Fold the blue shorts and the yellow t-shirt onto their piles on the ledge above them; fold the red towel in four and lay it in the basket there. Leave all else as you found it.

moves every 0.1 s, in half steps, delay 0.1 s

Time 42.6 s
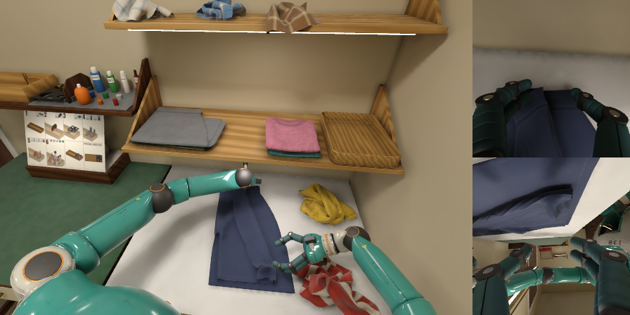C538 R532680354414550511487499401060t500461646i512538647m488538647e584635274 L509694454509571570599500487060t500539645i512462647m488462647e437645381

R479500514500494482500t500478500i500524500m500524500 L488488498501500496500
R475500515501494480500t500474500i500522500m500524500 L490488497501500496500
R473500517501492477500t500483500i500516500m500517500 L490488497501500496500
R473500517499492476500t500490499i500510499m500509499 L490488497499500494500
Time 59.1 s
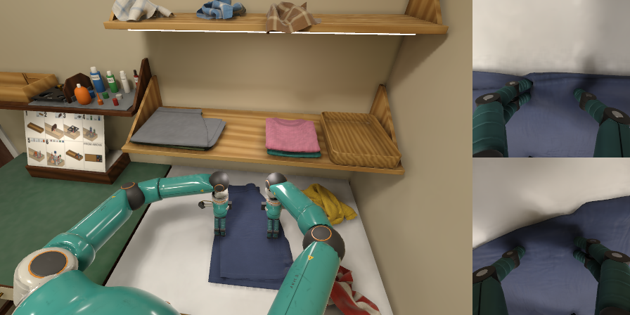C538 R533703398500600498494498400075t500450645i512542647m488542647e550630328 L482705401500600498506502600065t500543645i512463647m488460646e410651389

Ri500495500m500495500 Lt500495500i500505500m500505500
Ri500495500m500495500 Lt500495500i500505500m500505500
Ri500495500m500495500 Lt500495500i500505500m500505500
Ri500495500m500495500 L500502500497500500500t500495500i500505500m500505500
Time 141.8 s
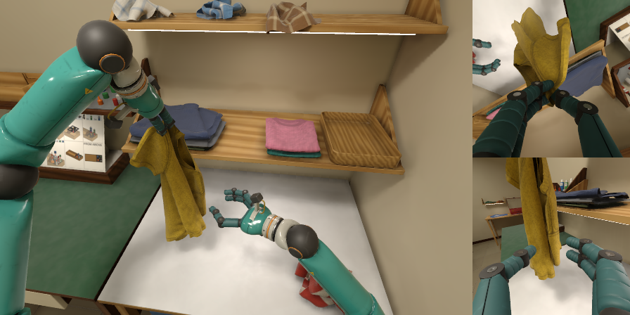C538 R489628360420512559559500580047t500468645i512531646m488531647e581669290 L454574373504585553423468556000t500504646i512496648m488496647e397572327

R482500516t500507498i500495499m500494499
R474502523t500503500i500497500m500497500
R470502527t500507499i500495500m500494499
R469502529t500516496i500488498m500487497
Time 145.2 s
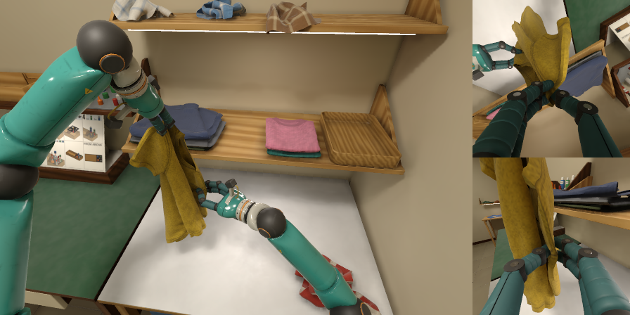C538 R473629374420512559559500580000t500494647i512507649m488508647e568669306 L454574373504585553423468556000t500504646i512496648m488496647e397572327

Rm500493499
Rt500512494i500489495m500492496
Rt500523488i500481491m500485492
Rt500531480i500474486m500478487
Rt500531480i500474486m500477487
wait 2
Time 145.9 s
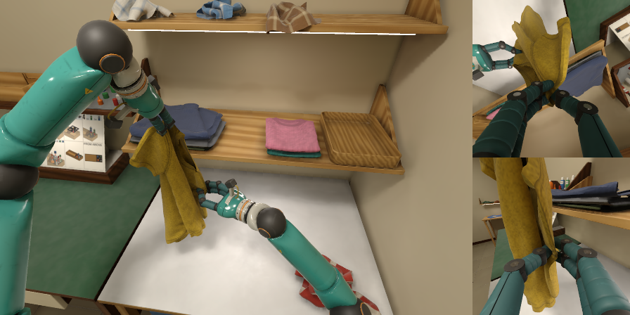C538 R473629374420512559559500580000t500495646i512505648m488505647e568669306 L454574373504585553423468556000t500504646i512496648m488496647e397572327

hold
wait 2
R507492495498498493500 L492504501499508502500e484500497
R515486491494496485500 L484506500496514502500
R519482487494494479500 L477506499494518501500
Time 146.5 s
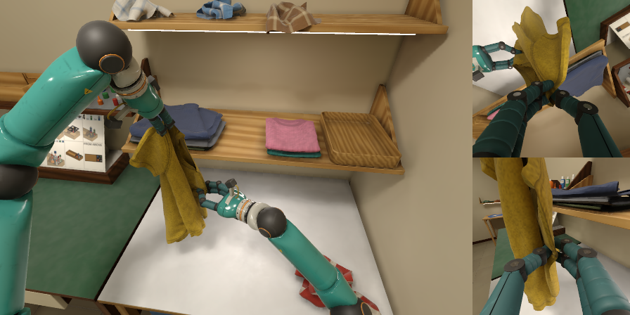C538 R474629374420514558559499581000t500495646i512505648m488505647e569668307 L453575373505585553425468558000t500504646i512496648m488496647e396572326

R520478485492492478500 L476508498495522503500
R521476484492492475500 L477512497495526503500
R522472482492492472500 L475512495493526502500
R524470481490492471500 L474512494492528504500
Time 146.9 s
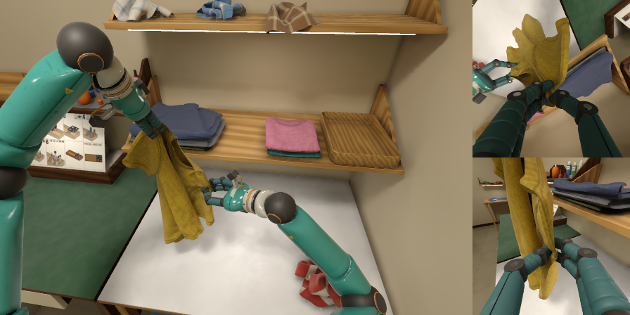C538 R478624370421530553554494584000t500495646i512506648m488505647e573655309 L448577373512587548436469570000t500504646i512496648m488496647e389575328

R523466478488492470500 L474512491492530504500e466510501
R525464476490490468500 L475514490492528504500e464506494
R524460473491490467500 L473514486492526504500e465508495
R526458472489490466500 L473516483492526504500
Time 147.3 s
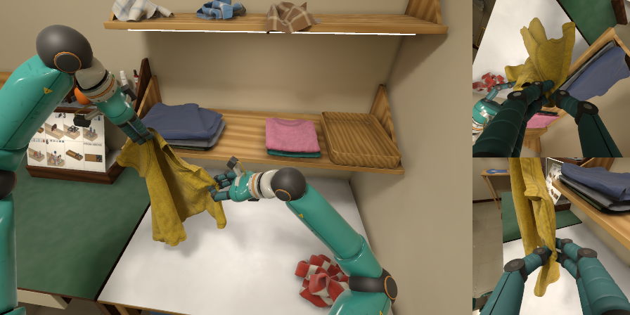C538 R484618365427551545547488588000t500495646i512506648m488505647e574639312 L443580371519590540453473584000t500504646i512497648m488496647e381577328

R526454472489490466500 L472516480492526504500
R523454472488490467500 L475516477493526505500
R521454471488492467500 L477516474495526503500e469506493
R518456471489492466500e468422507 L482516472493524502500e469502487
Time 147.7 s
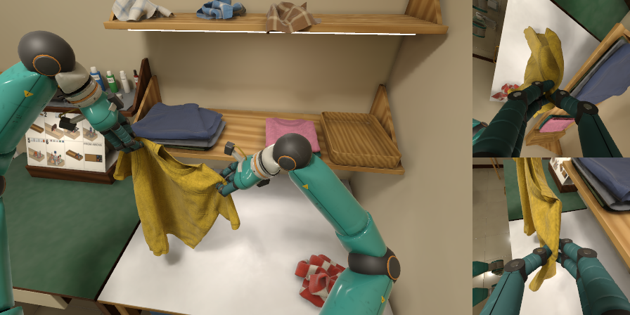C538 R490608359440572536536485592000t500495646i512506648m488505647e570622315 L437583366523592531472476593000t500504646i512497648m488496647e375581328

R514456470491490467500e473418498 L486516473493524502500e475504493
R511460470491490470500m500478488e472420493 L492516472492524504500
R508462471492492472500e473426488 L494514472493522505500
R506466471492494475500e473436488 L495514475495522503500
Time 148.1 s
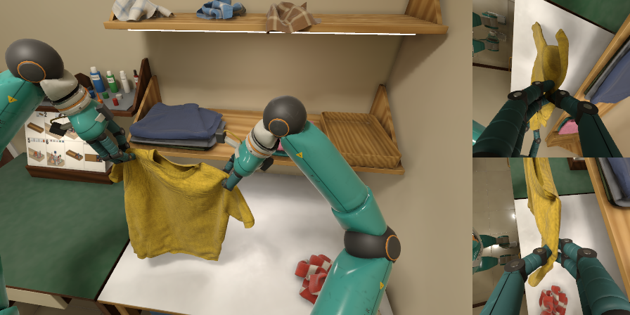C538 R494599352458587527526483595000t500496646i512506648m488505647e564605315 L434587359526594521490480598000t500504646i512497648m488496647e369582326

R503466471493494477500e472440487 L496512476494520501500
R500472474494494479500e475446487 L496512479494518501500
R499478479494496482500e480450481 L498510480495514503500
R500486487496498489500e490466484 L500504487497508503500
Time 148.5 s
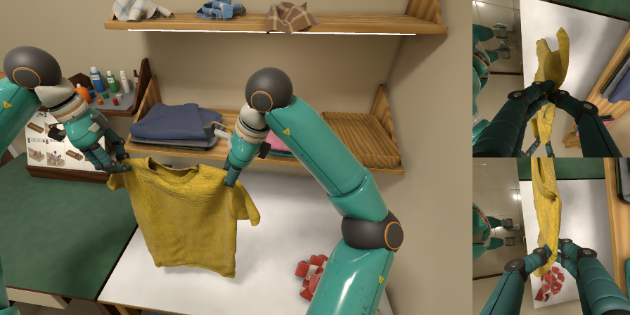C538 R496592346473594520519485597000t500496646i512506648m488505647e558592312 L433590354527595514505484599000t500504646i512497648m488496647e367584327

R501496496
Ri500474485 L500500500
hold
hold
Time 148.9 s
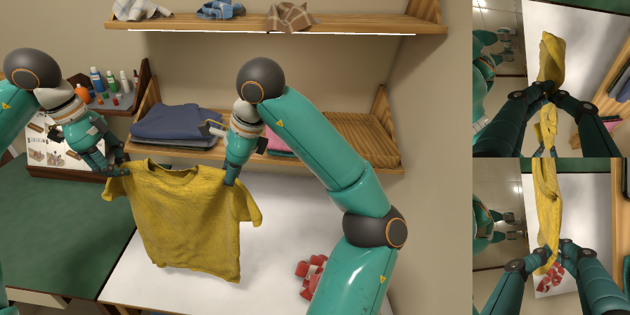C538 R496591344477596518517486598000t500496646i512506648m488505647e556587310 L433591352527596512509486599000t500504646i512497648m488495647e366584327

hold
hold
hold
hold
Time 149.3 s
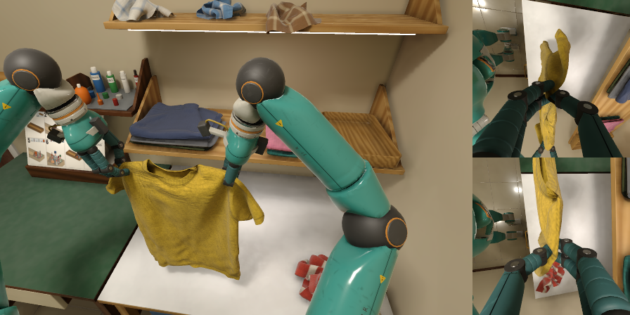C538 R496591344477596518517486598000t500496646i512506648m488505647e556587310 L433591352527596512509486599000t500504646i512497648m488495647e366584327

hold
hold
hold
hold
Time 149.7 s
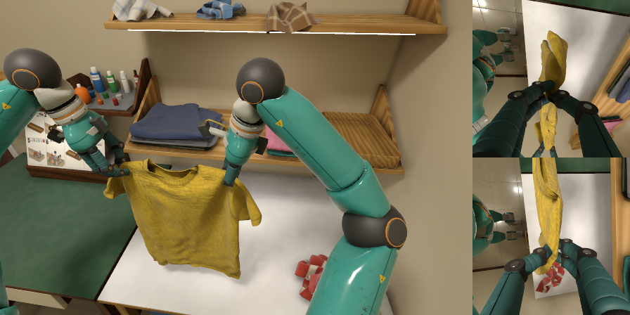C538 R496591344477596518517486598000t500496646i512506648m488505647e556587310 L433591352527596512509486599000t500504646i512497648m488495647e366584327

hold
hold
hold
hold
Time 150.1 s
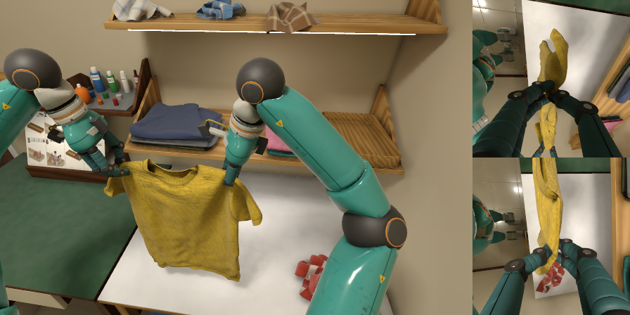C538 R496591344477596518517486598000t500496646i512506648m488505647e556587310 L433591352527596512509486599000t500504646i512497648m488495647e366584327

hold
hold
hold
hold
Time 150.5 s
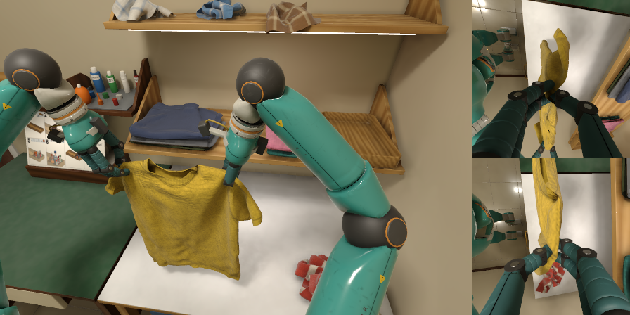C538 R496591344477596518517486598000t500496646i512506648m488505647e556587310 L433591352527596512509486599000t500504646i512497648m488495647e366584327

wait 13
R498500483499498502500e511494486 L495500483498502499500
R499500466496498505500e522490474 L491502467495502496500
R500500456496498505500e525488469 L490502458494502495500
R499502458496498505500e525490469 L490502458494502495500
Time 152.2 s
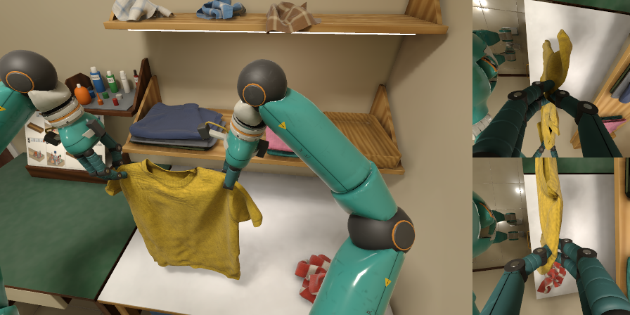C538 R495591341476596517516487598000t500496646i512506648m488505647e559586307 L432591349528596510509487599000t500504646i512497648m488495647e364585326

R499504458495498506500e523496475 L489504460493502496500
R499508458494498508500e522504482 L489508460493502496500
R499508458494498508500 L490508458493502496500
R497508459495498506500 L490510458493504496500
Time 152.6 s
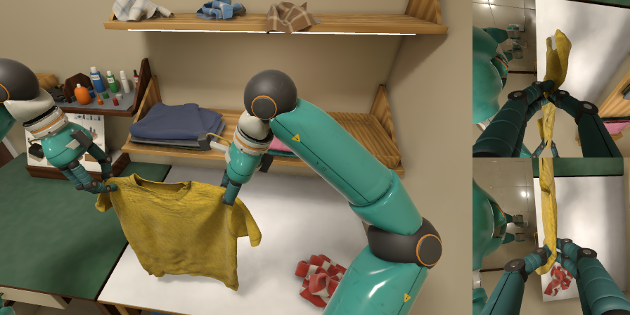C538 R495592331471595513516491598000t500496646i512506648m488505647e564585302 L430592339531595505510491599000t500504646i512497648m488496647e359586323

R497512459493498505500 L490512461491504495500
R496514461492498506500 L489514463492502494500
R498516465494498508500 L491514464492502494500
R498516465494498508500 L492518465491502495500
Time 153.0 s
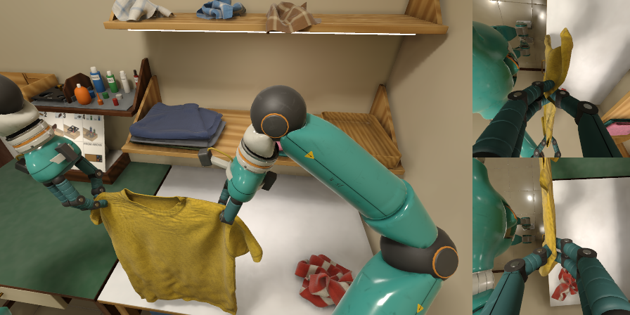C538 R494595322467594508514496599000t500496646i512506648m488505647e568587299 L428595330535594500512496599000t500504646i512497648m488496647e354588321

R497522466492498506500 L495524468490502497500
R497530469492498506500 L496528471490502497500
R497540472492498506500e526518477 L494540472490500497500
R497550472491500505500 L494550472490500497500
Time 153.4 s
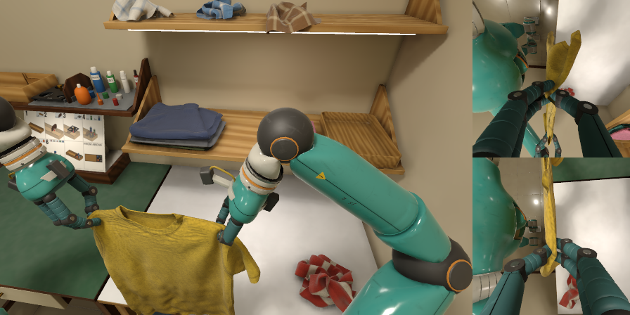C538 R494600314462592503513502599000t500496646i512506648m488505647e573591296 L427600323538592493513502599000t500504646i512497648m488496647e348592318

R497556475489500507500 L495556478490500497500e463524475
R497558485489500507500e526534490 L496558486491500495500
R499560494 L498562496493500496500
R502562501496500502500 L500562503493500499500
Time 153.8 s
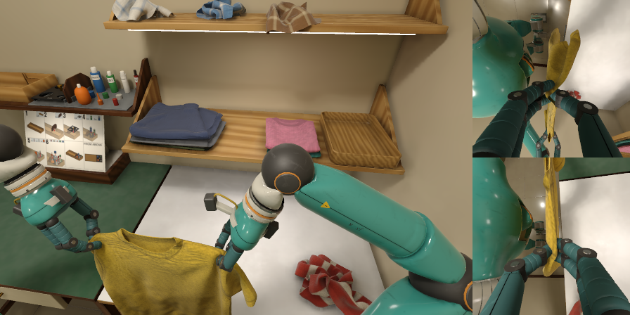C538 R493612309457590497513510599000t500496646i512506648m488505647e579597292 L426612318540591487513509599000t500504646i512497648m488496647e341597313

R502562504 L501562506
R502566504497500500500 L501564506497500500500
R501564506497500500500 L499564507497500500500
R502562510497500500500 L500562510
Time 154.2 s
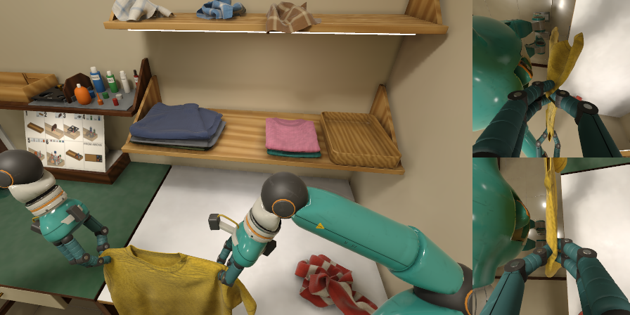C538 R493626309457590494513512598000t500496646i512506648m488505647e583603290 L427626318540590483513513598000t500504646i512497648m488496647e337602311

R503556515497500497500e504514501 L503558515499500504500
R504552521498500496500 L505552522499500507500
R505550532499498494500 L506548533501502506500
R506548543499498492500 L507548545502502507500
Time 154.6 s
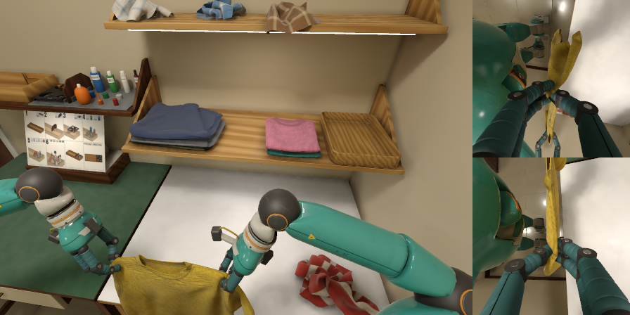C538 R493638313458590493513514598000t500496646i512506648m488505647e585607291 L427639321538591482513514598000t500504646i512497648m488496647e336605312

R507544555499500492500 L508544556502500507500
R507544560499500492500 L509544562501500508500e523508535
R508544563499500492500 L509542562501500508500
R509542562501498493500e483514530 L509540562504500508500
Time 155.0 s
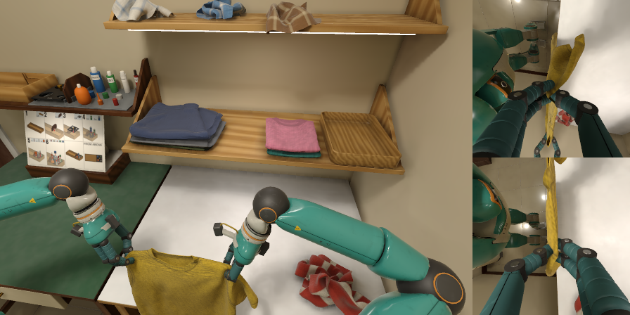C538 R495649324463593491513515598000t500496646i512506648m488505647e582612298 L428649333533593482513515598000t500504646i512497648m488496647e341608319

R509542559502498494500 L509542559505500507500
R507538552504500493500 L509540552503500505500
R504524529 L506524531503500503500
R502508510
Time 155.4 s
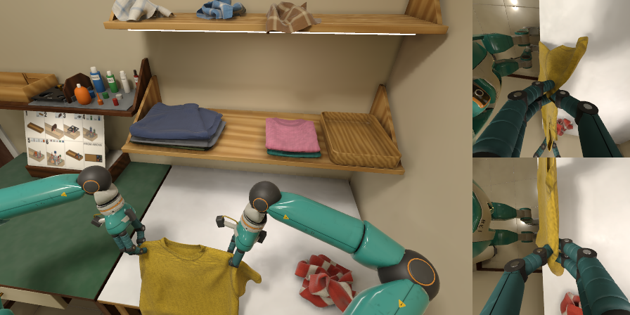C538 R497658337469595491513513598000t500496646i512506648m488505647e578616304 L430658345528594483513514598000t500504646i512497648m488496647e346611327

hold
L498498499
hold
R501506508501500498500 L502506510502500501500
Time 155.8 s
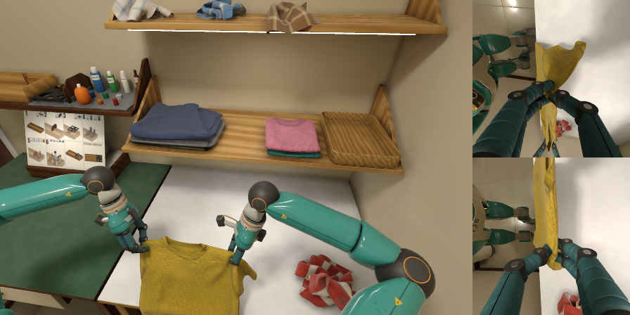C538 R497659338469595492513513598000t500496646i512506648m488505647e578616305 L430659347528595484513513598000t500504646i512497648m488496647e347612327

R504522529503500497500 L506522531505500504500
R506538549504500495500 L508538548506500505500
R507542555505500494500 L510542554506502505500
R507542555506500492500 L508542556506502505500
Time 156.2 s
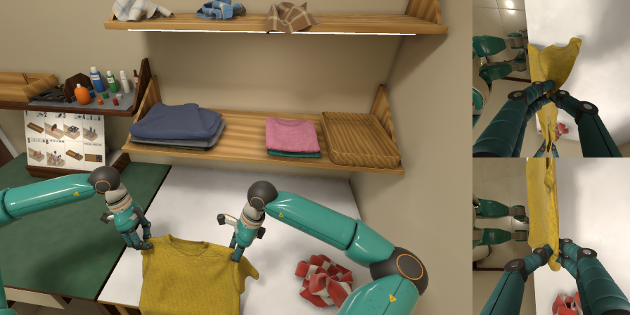C538 R498663344471596493513511599000t500496646i512506648m488505647e576619307 L431663353526596487513510599000t500504646i512497648m488496647e349614330

R507540555506500492500 L507540555506500505500
R507538555505500494500 L507538555509500505500
R508538553505500494500 L510536554509500505500
R508536553505500494500e477508522 L510536554506500505500
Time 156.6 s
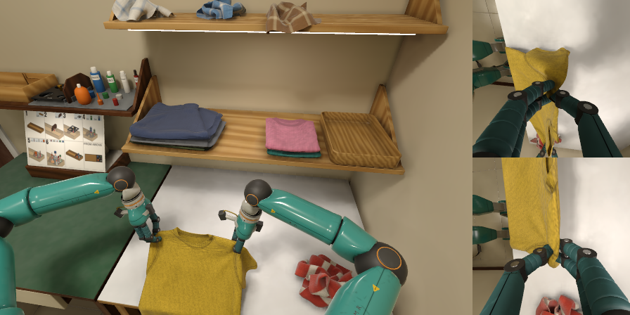C538 R499672356476597497514507599000t500496646i512506648m488505647e572623313 L433672365522597491513506599000t500504646i512497648m488496647e355618335

R507534555505500494500 L508534553506500505500
R507532555506500492500 L508534553507500504500
R508534553506500492500 L508532553509500505500
R508530553508500494500 L507528555509500505500
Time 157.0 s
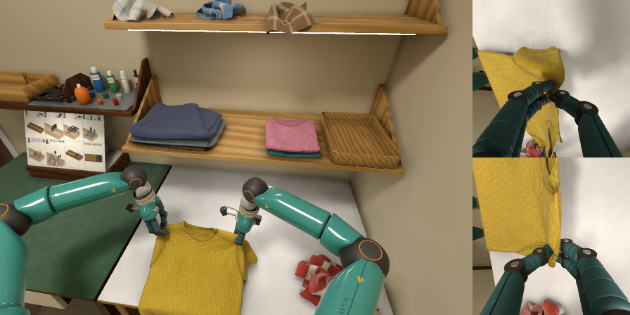C538 R501680368481598500514503599000t500496646i512506648m488505647e567626318 L435680377519598495513502599000t500504646i512497648m488496647e361622340

R507530552509500495500 L508528553510500503500
R507530552511500493500 L509528552513500503500
R508528550511500493500 L508526550513498503500
R506526549511500493500 L507526552513498503500
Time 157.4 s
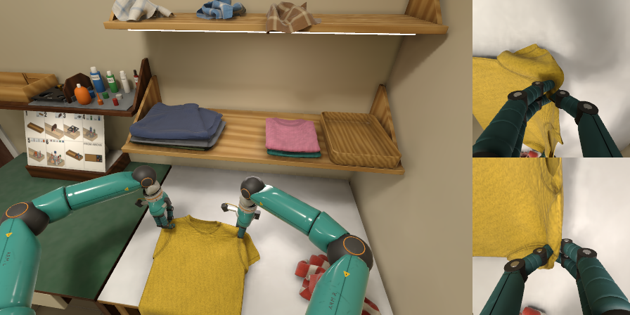C538 R502687380485599506513496599000t500496646i512506648m488505647e561629322 L436687389516599502514495599000t500504646i512497648m488496647e368625344

R506526549511500493500 L508524550512500504500e530506511
R506524549509500495500 L508522548510500503500e530504511
R508522548511500496500 L508520548512500502500
R506520546509502495500 L508522548512500502500
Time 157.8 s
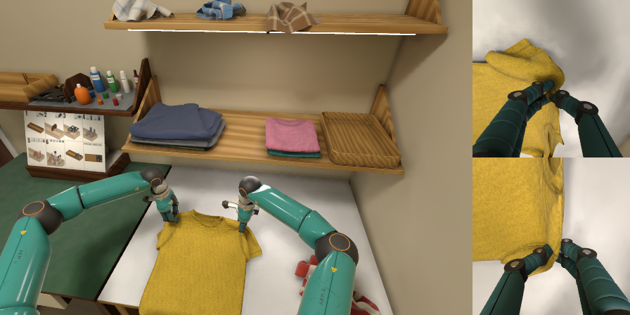C538 R504692392490599513513488598000t500496646i512506648m488504647e556632325 L438692400514599510513488598000t500504646i512497648m488496647e374627346

R506516546511502493500 L508516548512500502500
R506516543509500495500 L506516546510498503500
R507516542509500495500 L506514543510498503500
R506514543511500496500 L507512542512500502500
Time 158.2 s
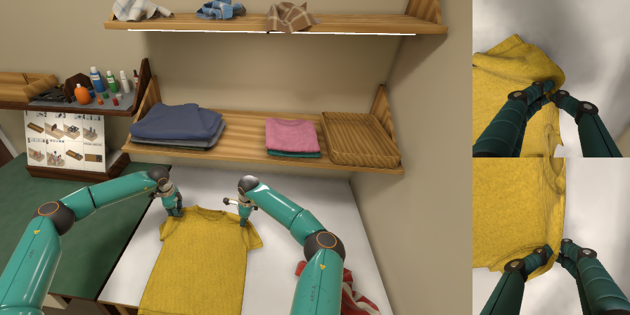C538 R505696402494598520513481597000t500496646i512506648m488504647e550634328 L439697411512598518513481597000t500504646i512497648m488496647e380630348

R506512541511500496500 L506512541513500500500
R507512539510502498500 L504510539512498502500
R505512538508502496500 L505508538510500500500
R505510538508500496500 L508508538510500500500
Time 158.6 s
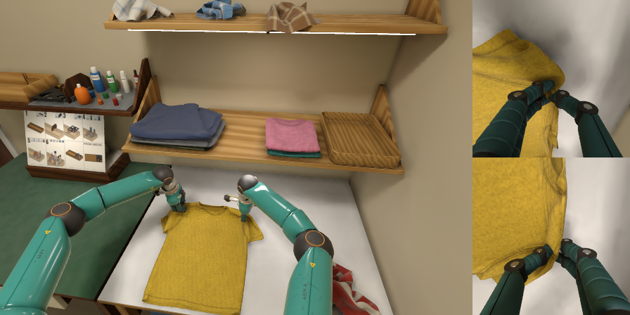C538 R507699411496596527513473595000t500496646i512506648m488504647e545637330 L440699420510596526512473596000t500504646i512497648m488496647e386633350

R505508535508500496500 L506508536510500500500
R505508532508500496500 L506508533510500500500
R505508532508500496500 L505506532507498501500
R504506527507500498500 L504504527507498501500
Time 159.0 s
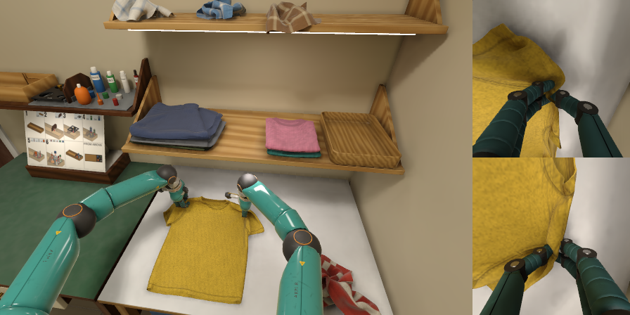C538 R508701419498594533512468594000t500496646i512506648m488504647e539639332 L441701428510594532513467593000t500504646i512497648m488496647e392635351

R501502514504500498500
hold
hold
hold
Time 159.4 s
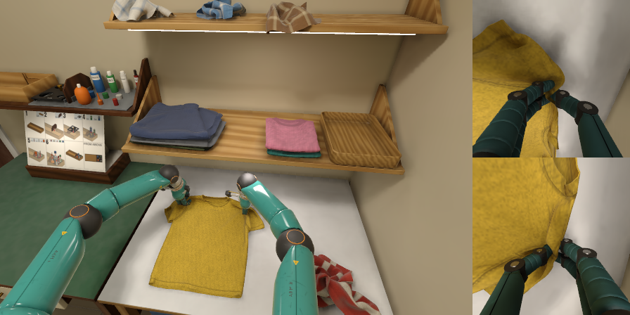C538 R508702423500593536512465593000t500496646i512505648m488504647e535639333 L442702431510593535512464593000t500504646i512497648m488496647e395636351

hold
hold
L499500502
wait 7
R500502503t500529481i500475485 L500500503
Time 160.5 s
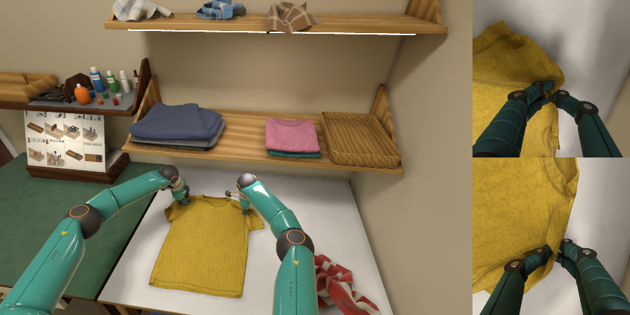C538 R508702423500593536512464593000t500496646i512506648m488504647e536639333 L442702432510593535512464592000t500504646i512497648m488496647e395636351

R501502506t500519487i500484490m500487492 L501500506t500482488i500515491m500513492
R502500507t500493497i500508497m500510499 L502500507t500507498i500490498m500490499
R502498507t500474500i500527499m500529501 L502500507t500529500i500475499m500472500
R501500506t500467501i500527500 L502498507t500530501i500467500m500472501
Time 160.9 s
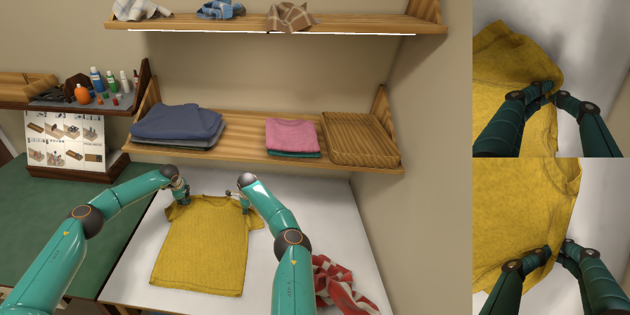C538 R508702424500593536512464593000t500493644i512509646m488508645e534640333 L442702433510593535512464592000t500506644i512493646m488492646e396636351

R499500507t500471501i500526500m500526500 L501498506t500529500i500471500m500474500
R499502504t500478500i500513499m500513499 L501498506t500514500i500484500m500486500
R500506503t500483500i500506500 L501500506i500494500m500493500
R502508504t500485500m500502500 L503498505m500498500
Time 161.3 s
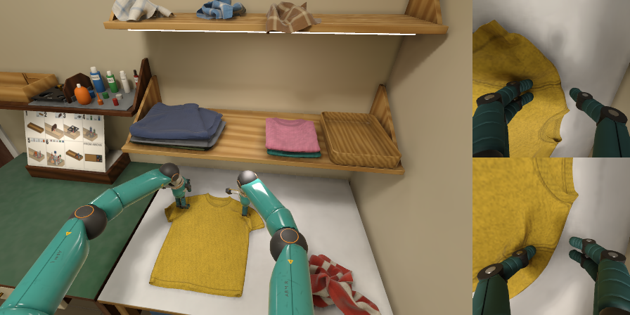C538 R508700426500593536512464593054t500466644i512537646m488537646e532639334 L442702434510593535512464593058t500538645i512463647m488463647e398636351

R502508504t500487500 L502498507
R500508503t500488501 L501496506
R500506503 L501496506
R500502503t500491502 L501492506
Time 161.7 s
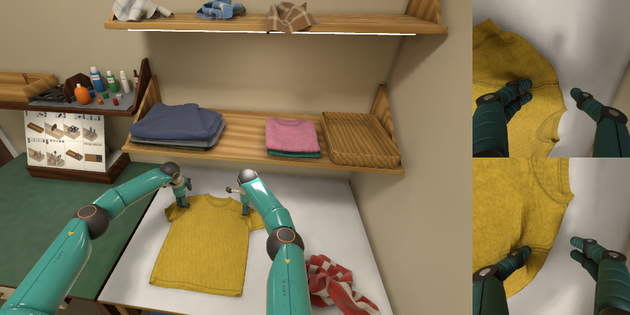C538 R509700427500593536512465593062t500460644i512538647m488538647e530639334 L442701435510593535512464593060t500539646i512462647m488462647e400637351

R500498503 L502490504
R499494504t500494501 L502486504
R499490504t500497501 L500484503
R499484504t500501501 L500484503
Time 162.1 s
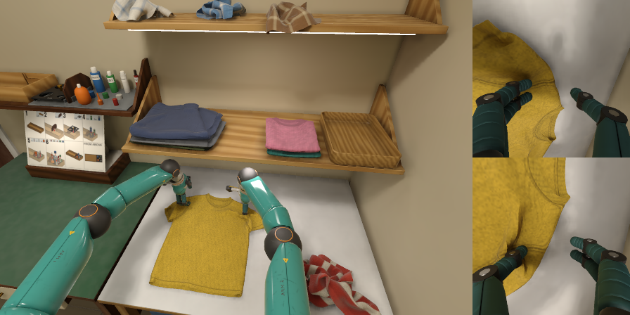C538 R509699427500593536512465593068t500453646i512538647m488538647e528639334 L442699436510593535512464593060t500539646i512462647m488462647e401636351

R502482504t500506500 L500484503
Rt500508499 L502490501
R500498500
hold
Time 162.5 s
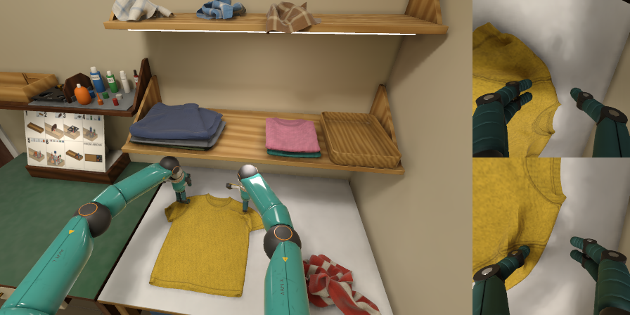C538 R509696428500593536512464593062t500459646i512538647m488538647e528637335 L443696436510593535512464593060t500539646i512462647m488462647e402634351

Rt500502500
R498498499500502500500 L500500500500502500500
R490494484499508502500 L501498496499508502500
R481490466497514503500 L500498490499514504500
R476488457497518503500 L501496486501518506500
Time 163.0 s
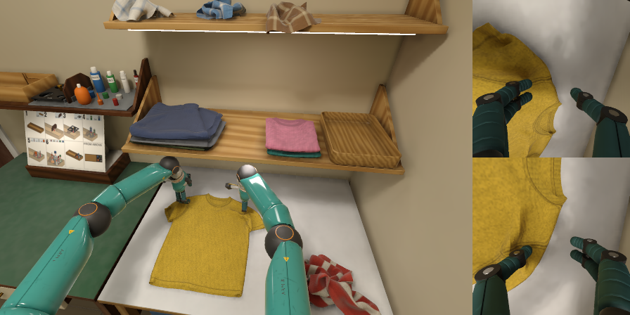C538 R508695426500593536515465592060t500461645i512538647m488538647e530637334 L443696436510593534515464592060t500539646i512462647m488462647e401634351

R472486452496520505500 L501496486499518507500
R468484448496522505500 L501498486499520507500
R466484444495524506500 L503498484499524507500
R464484440493526505500 L501498483498526509500
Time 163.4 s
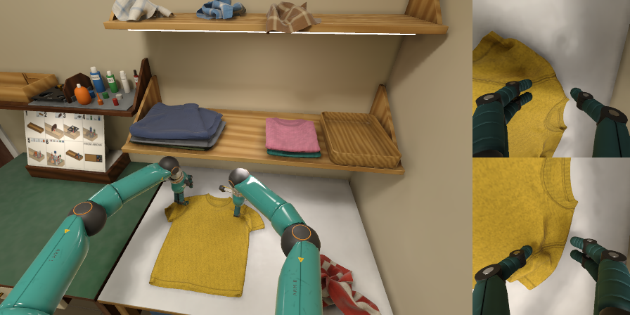C538 R502693416503594533529467590060t500461645i512538647m488538647e539633332 L443695433510594533529465589060t500539646i512462647m488462647e398633351

R463484438493528505500 L504496483498526509500
R459486436495528506500 L505496481498526509500
R459486433494530508500 L504498483498528509500
R458486432492532506500 L502498481500530510500
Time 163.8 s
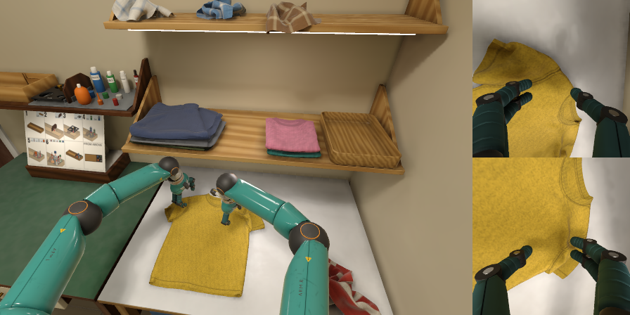C538 R494689402505596529548472583060t500461645i512538647m488538647e543630331 L444694429511595530549469582060t500539646i512462647m488462647e396632351

R455490429492532506500 L504498480500530510500
R453494428492532506500e493488502 L505498481500532510500
R455496429492534506500 L507500482498532509500
R455498429492534509500 L504500483497532510500
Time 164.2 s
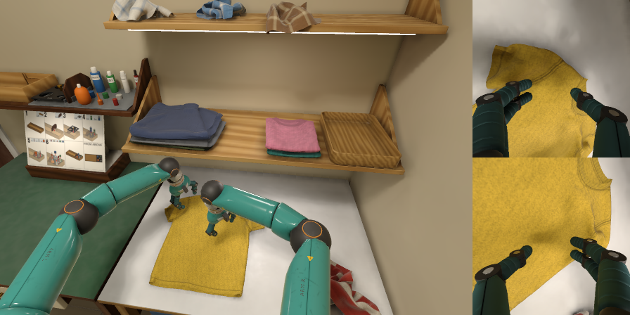C538 R484687386507597523568479570060t500461645i512538647m488538647e542627331 L445694425510596527569474568060t500539646i512462647m488462647e394631351

R453498431491534511500 L504500483498532512500
R455500432490534512500 L507502482500532510500
R455502432490534512500 L507502482500532510500
R456502433491534511500 L505502484500532510500
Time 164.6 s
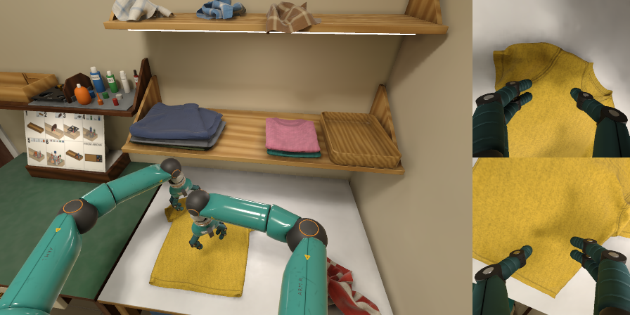C538 R474687370504599515585488551060t500461645i512538647m488538647e540627332 L446694421509597523585480549060t500539646i512462647m488462647e393630351

R457500436491532511500 L505502484500532510500
R457500439493532512500 L505504484498530509500
R460502441493530512500 L504504485498528509500
R462504446491528511500 L506504487500528510500
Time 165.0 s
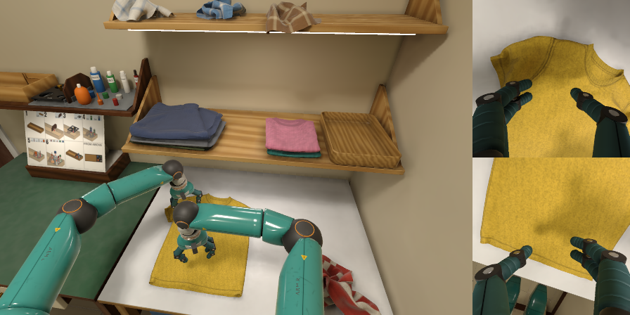C538 R465687356499600509596498529060t500461645i512538647m488538647e538629333 L447694417508598521595487527060t500539646i512462647m488462647e393630351

R462504448492528509500 L507502488500526510500
R465504451492528509500e487502503 L507504488498524509500
R467504452492524509500 L504504488499524507500
R470504458495522509500 L503504490499522507500
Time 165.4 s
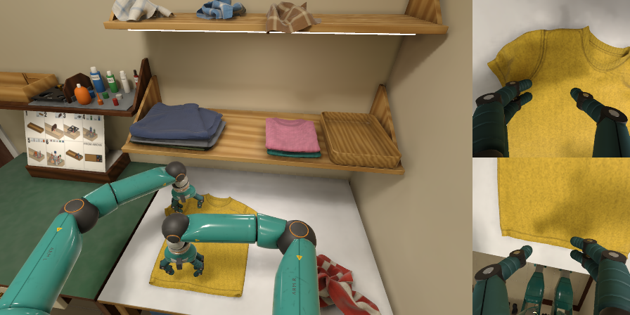C538 R457688344493600505599507508060t500461645i512538647m488538647e535631333 L449695414505598519600494507060t500539646i512462647m488462647e395630351

R472506462495522509500 L505506491499520507500
R475504467495520506500 L506504492499518504500
R479504472495516506500 L505502494499516504500
R485502483 L501502496499510504500
